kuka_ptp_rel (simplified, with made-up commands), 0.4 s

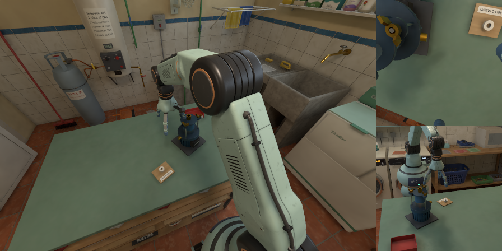R joints -9 32 79 -1 64 -83, 566 90 1078, 0 0 -100, -5 100 0, 142, tips 0 -82 147, 71 41 147, -71 41 147. Torso joints 320. Base. Camera 44 182 1573, 66 -25 -71, -35 -94 0

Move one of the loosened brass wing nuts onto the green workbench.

PTP_REL {A1 3.70, A2 -2.93, A3 1.66, A4 0.32, A5 1.18, A6 0.01}
GRIP(120.3)
SET_thumb({thumb_x 0.0, thumb_y 14.7, thumb_z 0.1})
SET_index({index_x -12.8, index_y -7.4, index_z 0.3})
SET_middle({middle_x 12.7, middle_y -7.4, middle_z 0.3})
